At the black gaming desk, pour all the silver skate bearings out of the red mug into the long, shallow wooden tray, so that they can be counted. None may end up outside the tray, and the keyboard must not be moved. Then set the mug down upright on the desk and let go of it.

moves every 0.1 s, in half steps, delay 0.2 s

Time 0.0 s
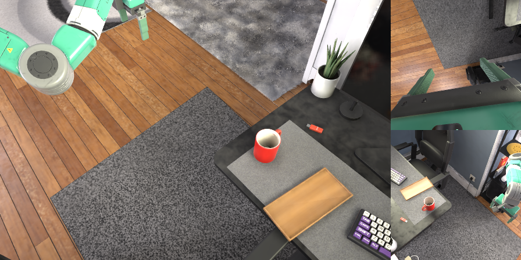C554 R448650456500600500562500421110e411624385

hold
B500498500
B500491500
B500481500
B500471500
B500463500
B500455500
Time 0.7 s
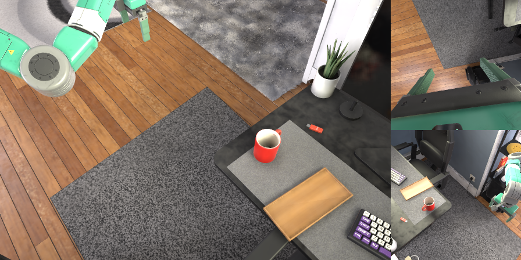C554 R451650452500600500562500421110e415624380

B501448501
B501441501
B500436500
B500432500
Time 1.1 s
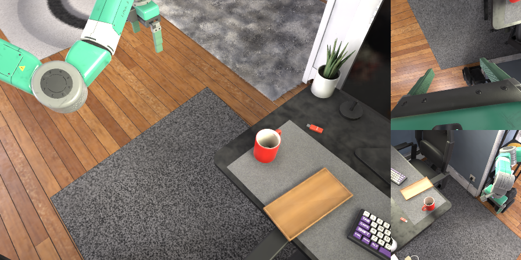C554 R461650440500600500562500421110e424624369

B500430500
B500428501
B500428501
B501428501
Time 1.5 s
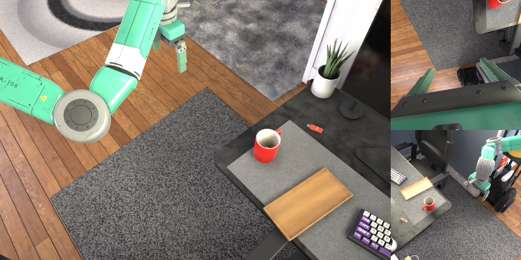C554 R481650415500600500562500421110e446624341

B500430500
B500434500
B500440500
B500445500
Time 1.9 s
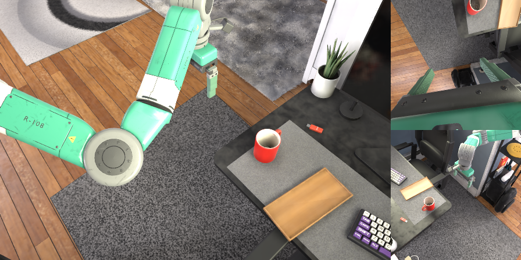C554 R499650391500600500562500422110e464624318

B500452500
B500460500
B500469501
B500483500
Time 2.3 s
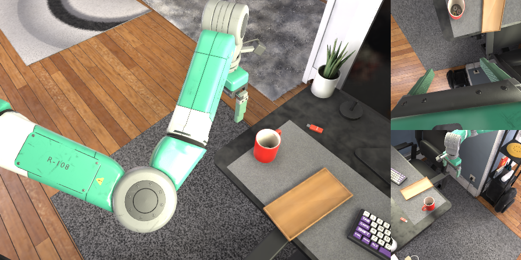C554 R513650374500600500562500422110e477624302

hold
hold
hold
hold
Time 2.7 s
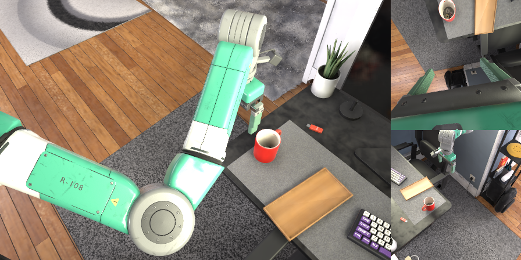C554 R516650370500600500562500422110e480624299

hold
R505508509504506495500e501494493
R508518520506514490500e501490488
R514528531510524484500e500490487
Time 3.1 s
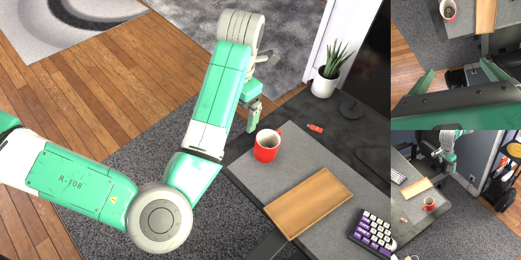C554 R516650370500600500562500421110e480624299

R517534538512528480500e498496492
R519536542514532479500e495510498
R521536541513532477500e492522506
R519536542512532476500
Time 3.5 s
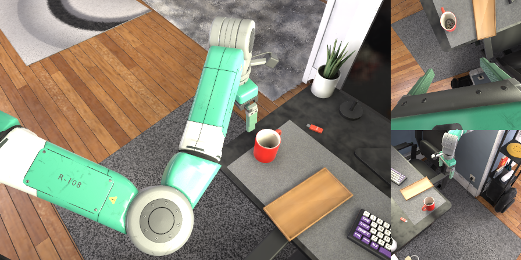C554 R520656377513599506547499411110e480623297

R521538541511532474500
R521536541510532475500
R521536541507532474500
R520536539505532475500
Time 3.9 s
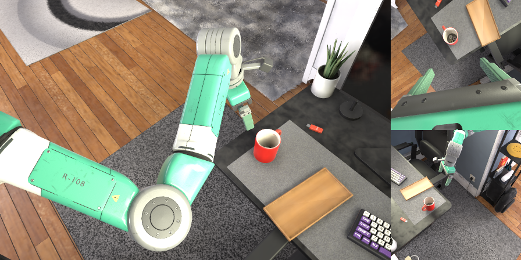C554 R524663384530595508527500404110e478629301

R519536537504532473500
R519536537504532473500
R519536537501532472500e501514549
R519536537500532473500
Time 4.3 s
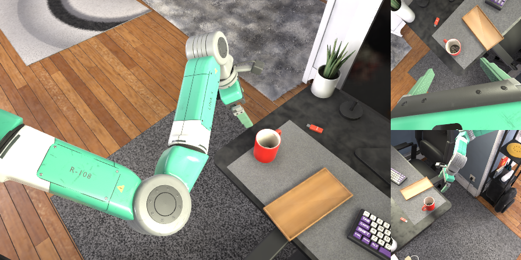C554 R527669391544590504508500400110e477632306

R520534535498532474500
R515530528497528477500
R512524523497522481500
R506512512
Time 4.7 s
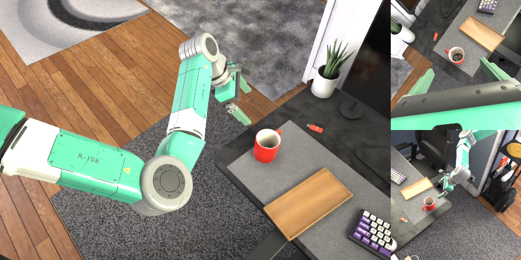C554 R531677398560580491485500401110e477636319

R503506505500504496500
hold
R500500500
hold
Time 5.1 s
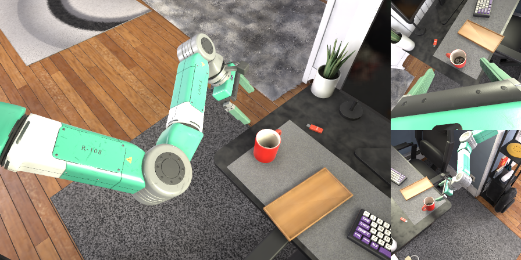C554 R532678400563577487480500402110e477636323

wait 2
R500508500e503506501
R500522500e503520501
R500538500e501536502
R500550500e498548501
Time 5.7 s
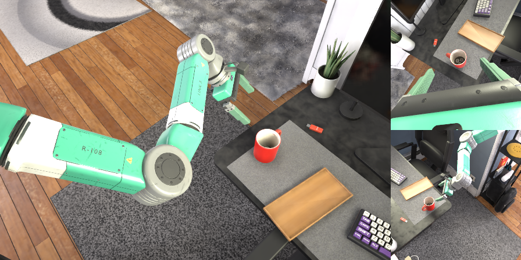C554 R532680400563577487480500402110e477638323

R500562500e496554502
R500558500e498552501
R499550498e498550501
R500544500e500546500
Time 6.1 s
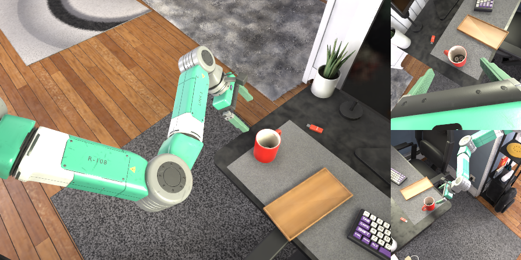C554 R532691400563577487480500402110e476647323

R500546500e500546500
R500548500e501546502
R500546500e500546500
R500544500e500544500
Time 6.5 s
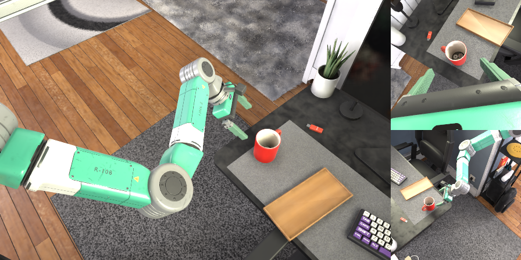C554 R532698400563577487480500402110e476654323

R500540500e500544500
R500532500e504540500
R500516500
hold
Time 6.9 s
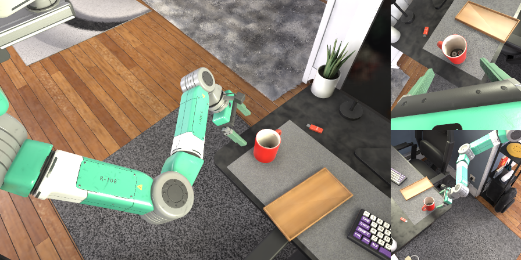C554 R532707400563577487480500402110e477665323

hold
hold
hold
hold
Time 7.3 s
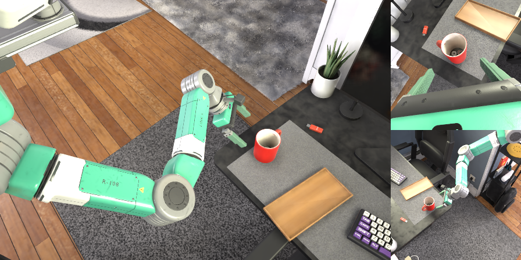C554 R532708400563577487480500402110e477666323

R516522496
R536544491500502500500
R553566486
R561574487
R559574488e497506513
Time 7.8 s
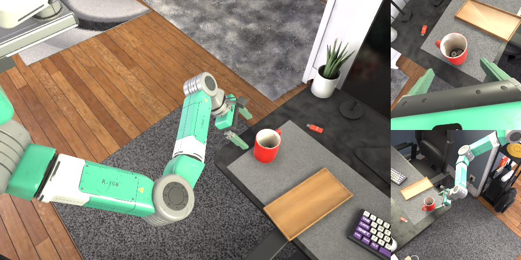C554 R536713399563577487479500402110e476667324

R553566489e499502516
R542550490e500500513
R529538492
R516522496
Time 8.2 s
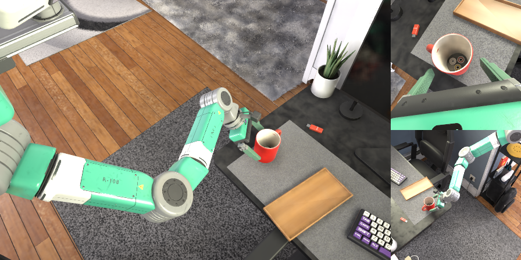C554 R547726397563577486479500402110e476668327

hold
hold
R500500500499500498460
R500500500499500498460
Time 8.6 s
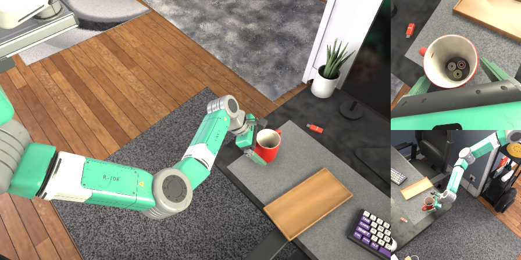C554 R550730396563577487479500402110e475668328

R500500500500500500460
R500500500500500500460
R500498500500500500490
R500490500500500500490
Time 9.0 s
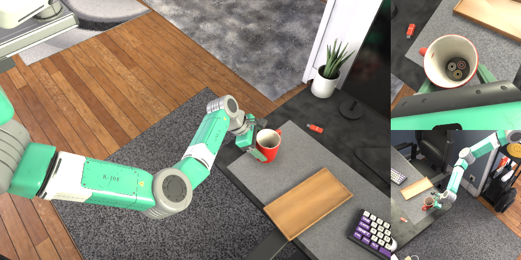C554 R550730396563576486479500402077e475668328

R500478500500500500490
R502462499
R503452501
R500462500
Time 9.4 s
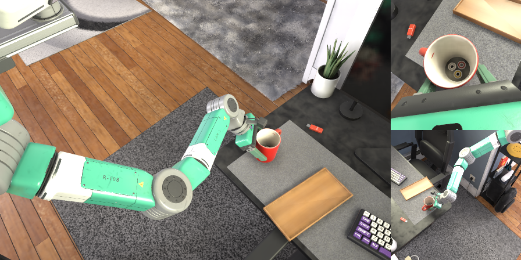C554 R550728396563576486479500402077e476667327

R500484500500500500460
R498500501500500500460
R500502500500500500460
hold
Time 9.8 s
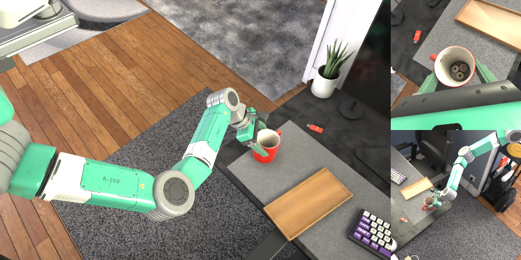C554 R550722396563576487479500402080e477666326

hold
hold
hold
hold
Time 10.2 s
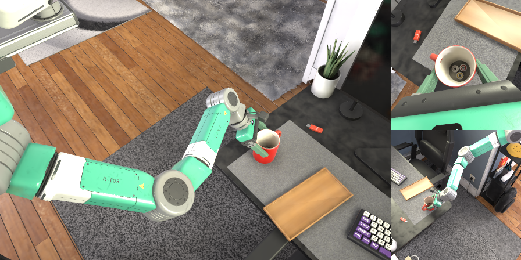C554 R550722396563576487479500402082e477666326

R501500502500500500490
R501500502500500500521
hold
hold
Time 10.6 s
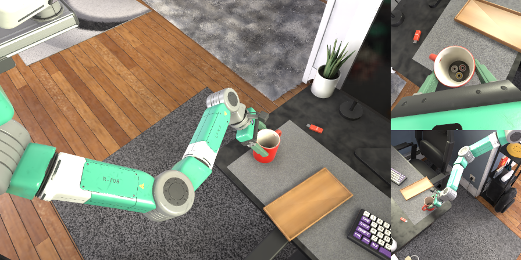C554 R550722396563576486479500402088e477666326

hold
R499510498
R496526497e499504503
R496540497
R496540497501500502500
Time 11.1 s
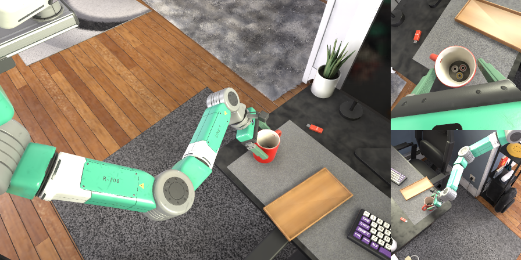C554 R550723396563576486479500402099e476667326

R497530499
hold
R500504500
hold
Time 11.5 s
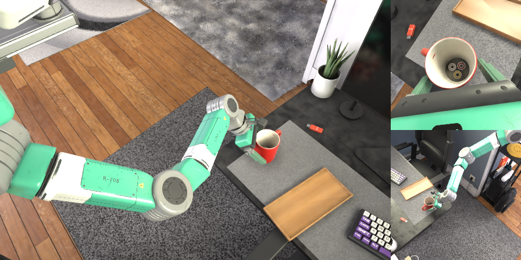C554 R550730395562577487479500402099e475668327

R500500500500500500460
R500500500500500500460
R500500500500500500460
R500500500500500500490
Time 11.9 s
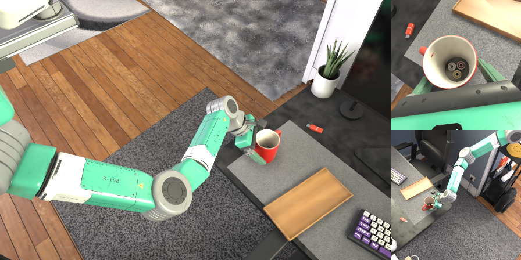C554 R550730395563577487479500402077e475668327

R500494500500500500490
R500486500500500500490
R502470499
R502454499
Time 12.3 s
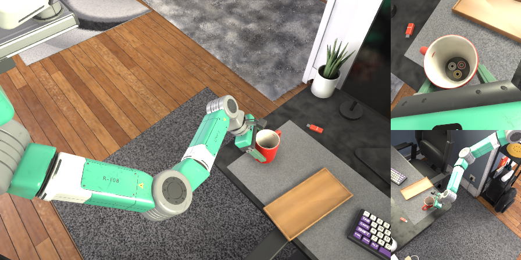C554 R549729395562577487479500402076e475668327

R500454500
R500472500
hold
hold
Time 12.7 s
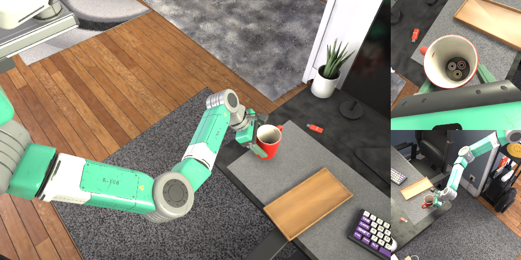C554 R549722395562577487479500402076e476667325

hold
R502492499507508501500e504496498
R505488497516518501500e501498497
R512482492527530504500e497502495
R515480486534538505500e494508492
